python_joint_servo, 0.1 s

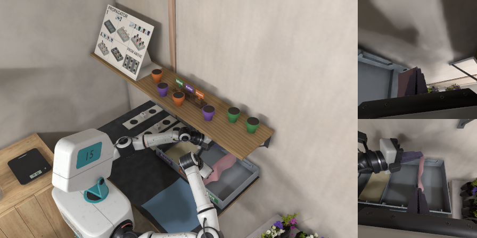R joints 121 53 -87 109 -94 87 63, 532 -231 1031, 63 4 -78, -8 -99 -11, 2. L joints 98 -14 -81 30 -83 31 61, 721 -233 1019, 60 -71 -36, -3 -47 88, 2. Torso joints 194. Base. Camera -229 -747 2153, 55 51 -66, 68 -74 -1
right.servo_j([2.117, 0.931, -1.516, 1.905, -1.638, 1.518, 1.104])
right.gripper.move(0.002)
left.servo_j([1.706, -0.249, -1.415, 0.528, -1.456, 0.546, 1.073])
left.gripper.move(0.002)
torso.move(0.194)
base.move(0.000, 0.000, 0.000)

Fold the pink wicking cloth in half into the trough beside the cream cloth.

right.servo_j([2.117, 0.925, -1.518, 1.899, -1.637, 1.524, 1.101])
right.gripper.move(0.004)
left.servo_j([1.705, -0.249, -1.416, 0.529, -1.457, 0.544, 1.073])
left.gripper.move(0.003)
